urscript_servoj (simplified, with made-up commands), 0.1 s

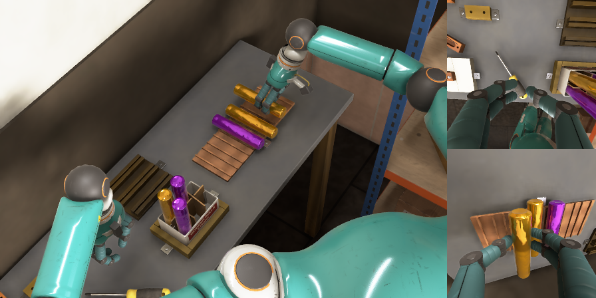R joints 110 30 -65 58 92 -80 -77, 628 43 74, 4 31 -95, -62 75 22, 26, tips 0 -22 145, 12 21 146, -12 21 146. L joints 120 137 -85 131 -71 94 -30, 277 460 158, 0 1 -100, 64 -77 -1, 13, tips 0 16 146, 12 -15 146, -12 -14 147. Torso joints 385. Base. Camera -278 298 1190, 58 -8 -81, -22 -97 -6
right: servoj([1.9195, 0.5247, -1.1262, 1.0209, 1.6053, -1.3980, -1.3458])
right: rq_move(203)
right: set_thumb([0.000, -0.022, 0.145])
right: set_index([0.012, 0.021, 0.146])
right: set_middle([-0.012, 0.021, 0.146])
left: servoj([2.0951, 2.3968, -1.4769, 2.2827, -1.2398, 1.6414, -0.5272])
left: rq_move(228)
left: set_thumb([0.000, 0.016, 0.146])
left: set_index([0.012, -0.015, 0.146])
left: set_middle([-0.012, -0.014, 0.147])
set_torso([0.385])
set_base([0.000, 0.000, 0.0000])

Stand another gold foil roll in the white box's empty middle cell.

right: servoj([1.9305, 0.5677, -1.0838, 1.1913, 1.6160, -1.3975, -1.0842])
right: rq_move(233)
right: set_thumb([0.000, -0.005, 0.139])
right: set_index([0.012, 0.008, 0.142])
right: set_middle([-0.012, 0.008, 0.142])
left: rq_move(226)
left: set_thumb([0.000, 0.017, 0.146])
left: set_middle([-0.012, -0.015, 0.146])
set_base([0.000, 0.000, -0.0001])
